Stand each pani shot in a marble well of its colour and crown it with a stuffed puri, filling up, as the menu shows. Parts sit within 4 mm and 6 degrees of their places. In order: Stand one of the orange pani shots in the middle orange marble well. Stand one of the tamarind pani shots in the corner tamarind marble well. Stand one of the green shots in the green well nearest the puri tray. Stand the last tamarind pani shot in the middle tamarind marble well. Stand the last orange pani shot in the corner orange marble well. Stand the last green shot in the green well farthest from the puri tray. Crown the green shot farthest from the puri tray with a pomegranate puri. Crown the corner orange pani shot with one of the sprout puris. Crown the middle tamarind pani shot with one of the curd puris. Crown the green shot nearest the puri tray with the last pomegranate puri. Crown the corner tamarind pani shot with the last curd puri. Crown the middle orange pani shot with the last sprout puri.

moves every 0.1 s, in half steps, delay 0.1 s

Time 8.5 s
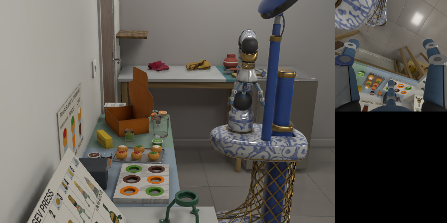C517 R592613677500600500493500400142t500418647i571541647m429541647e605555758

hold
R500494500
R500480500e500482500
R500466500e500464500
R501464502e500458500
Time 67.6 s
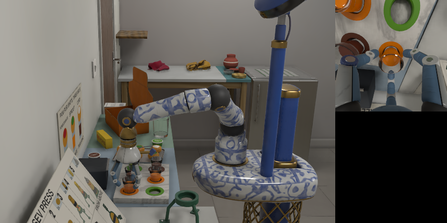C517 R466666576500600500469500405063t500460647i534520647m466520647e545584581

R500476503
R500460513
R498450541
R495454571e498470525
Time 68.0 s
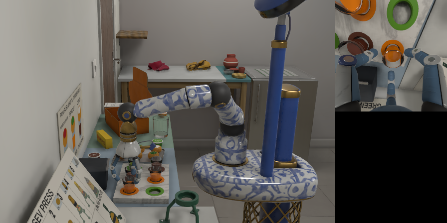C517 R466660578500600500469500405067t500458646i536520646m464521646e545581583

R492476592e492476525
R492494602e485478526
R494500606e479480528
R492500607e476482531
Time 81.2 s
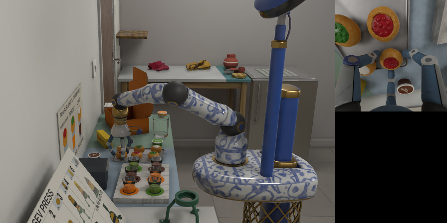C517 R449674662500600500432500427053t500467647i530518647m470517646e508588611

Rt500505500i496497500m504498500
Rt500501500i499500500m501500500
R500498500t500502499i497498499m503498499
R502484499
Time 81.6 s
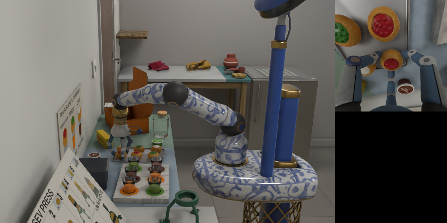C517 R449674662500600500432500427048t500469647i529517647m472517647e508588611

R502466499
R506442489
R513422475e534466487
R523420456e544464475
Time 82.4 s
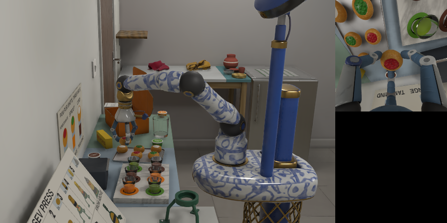C517 R457651645499600501432500427048t500469646i528516647m472516646e523576603

R544492407e564490455
R542498408e563494459
R544500407e564498464
R545500408499500498500e563500466
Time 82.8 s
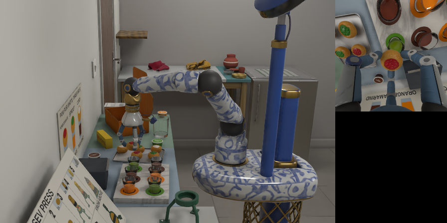C517 R466649625499600501432500427047t500469646i528516647m472516646e539574593

R545500408e560504469
R544500407e559506470
R542500408499500498500e557508474
R544502410e555510479
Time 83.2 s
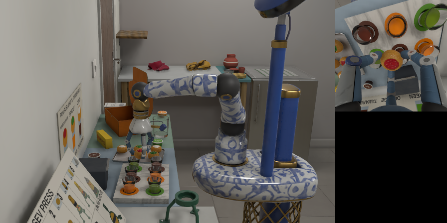C517 R476649604499600501432500427047t500469646i528516647m472516646e553574586

R544500410e554512480
R542502408e550514481
R539508414e544514483
R530512437e529514488
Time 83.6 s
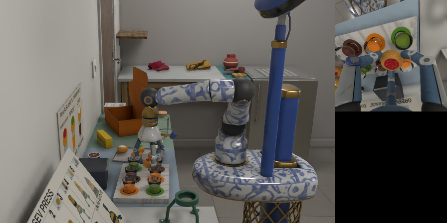C517 R486650584499600501432500427047t500469646i528516647m472516646e566577581

R519514460
R508510482
R503504495
hold
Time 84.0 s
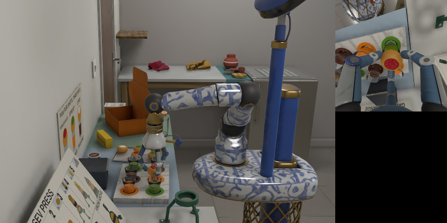C517 R490652576500600500432500427047t500469646i528516647m472516646e571580579

hold
R498510501
R500520503
R501524502
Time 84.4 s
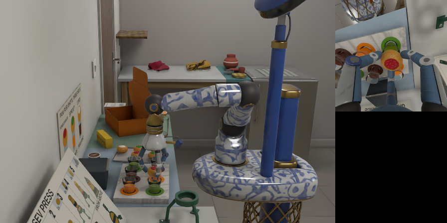C517 R490654576500600500432500427047t500469646i528516647m473516646e570580578

R501524502m501498499
R501520502
R500516500
hold
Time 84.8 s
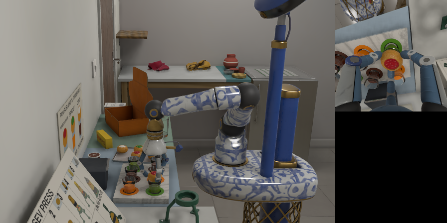C517 R490659576500600500432500427047t500469646i528516646m472515646e570581578

hold
hold
Rm501500500
Rt500501500i499500500
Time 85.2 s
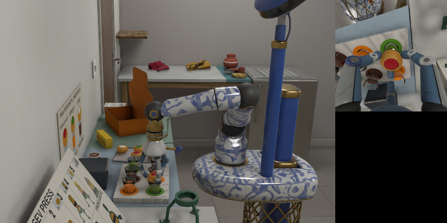C517 R490659576500600500432500427047t500469646i528516646m472515646e570581577

Rt500499500i501500500m499500500
Rt500498500i501501500m499501500
Rt500498500i502501500m498501500
Rt500497500i502501500m498501500
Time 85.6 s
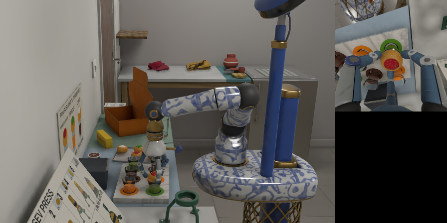C517 R490659576500600500432500427050t500468647i529517647m471516646e570581577

Rt500496500i503502500m497502500
Rm499501500
Rm499501500
Rt500499500
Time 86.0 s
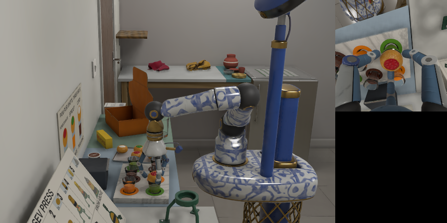C517 R490659576500600500432500427056t500464647i532518647m469517646e570581577

hold
Rm500501501
hold
hold
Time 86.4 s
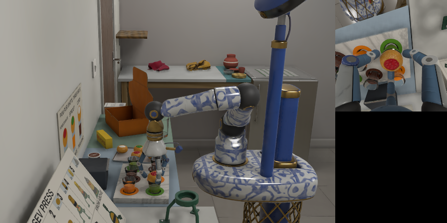C517 R490659576500600500432500427057t500463647i532519647m468518646e570581577

R500480503t500496500i503502500m496502500
R498460507e502488506
R495450534500496500500i503502500e496480514
R488452563500490500500e488468526
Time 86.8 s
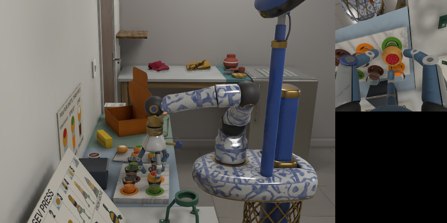C517 R489653578500600500432500427064t500460647i534520647m465520647e570580578

R482468589500484500500e478464532
R478488603502480499500e468466533
R478500606502478499500e462470533
R476500607500474500500e459472535
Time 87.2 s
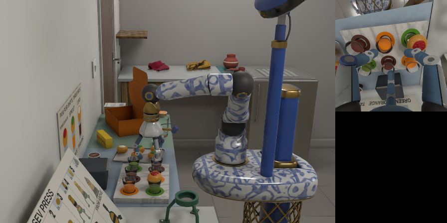C517 R485648598500600500442500418065t500460647i535521647m464520647e566572585

R476500607501474502500e457472539
R478500609501474502500e454472542
R478500609501472502500e451474547
R476502607503472500500e450478549
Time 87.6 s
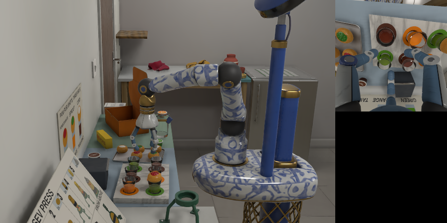C517 R480648621500600499460499408065t500460647i535521647m464520647e556566594

R476502607503472500500e448484550
R476504607501472502500e447488551
R478510609501474502500e445494553
R476514607501474502500e441500551
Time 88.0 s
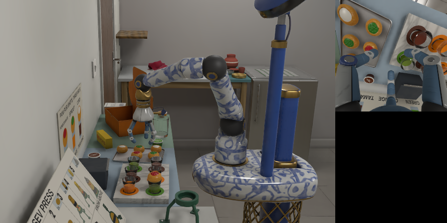C517 R475649645500600499480499402065t500460647i535521647m464520647e544562606

R477522605501476502500e438506551
R477530602501480502500e437514549
R479542595501484502500e437522546
R482552584501486502500e439526542
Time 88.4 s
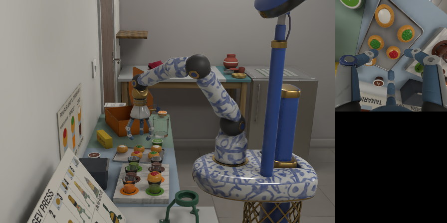C517 R470655668500600499498499400065t500460647i535521647m464520647e530563618

R487552556503492500500
R492542525501496502500
R498524507
hold
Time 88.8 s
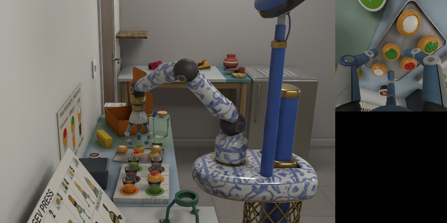C517 R468665679501600499504499400065t500460647i535521647m464520647e519568625

hold
hold
hold
R499510498
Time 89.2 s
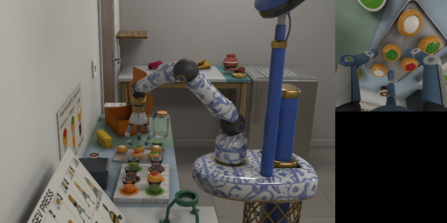C517 R468665679500600499503499400065t500460647i535521647m464520647e519568625

R500522497
R500530497
R500530500t500503500i498498500m503499500
R502526499t500505500i496497500m505498500
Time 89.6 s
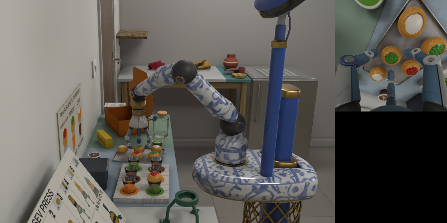C517 R468670678500600499503499400065t500460647i535521647m464520647e517570625

R500518500t500505500
R500510500t500505500i495498500m505497500
R500506500t500505500i495498500m504497500
Rt500505500i495498500m504497500
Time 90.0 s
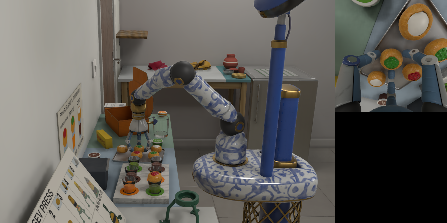C517 R468674678500600499503499400054t500466647i531518647m470518647e516571626

Rt500505500i496497500m505497500
Rt500501500i500499500m501500500
Rt500502499i497498499m504498499
R500496500
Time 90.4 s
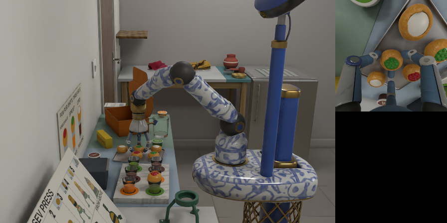C517 R468674678500600499503499400049t500468647i529517647m472517647e516571626

R500482500m503498499e506498492
R500460497e516490488
R501434483e532474485
R500416466t500502500i496498499m503498499e547466481
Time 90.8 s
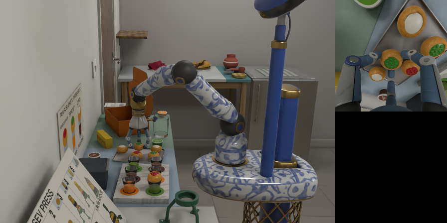C517 R468668677500600500503500400047t500469646i528516647m473516647e517570624

R499420440e555470471
R499432419i497499499e557476464
R498452406e551484461
R496470398e544490459
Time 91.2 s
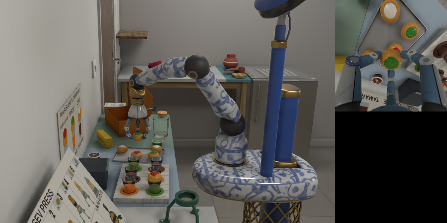C517 R468651663499600500503500400047t500469647i527516646m473516647e529563618

R497486392e539498459
R498496391e533504458
R498500391
R495500390
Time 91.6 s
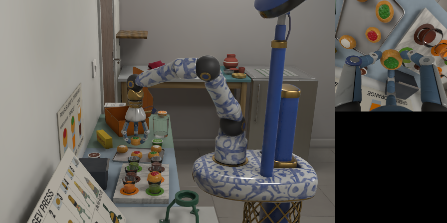C517 R467649639500600500503500400047t500469647i527516646m473516647e538563609

R497500392e521514460
R497500392e519518457
R497500392500500500500e516518463
R497500392e514520467
